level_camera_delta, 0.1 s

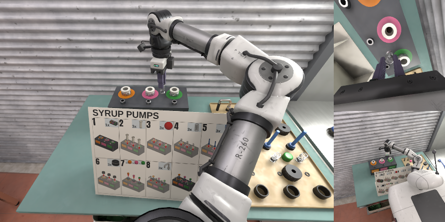R -20 359 540, 0 100 0, 27 0 96, 20. Base. Camera 566, 0 69 72, 100 0 0

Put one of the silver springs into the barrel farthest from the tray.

R445497515501499500480 B500500500
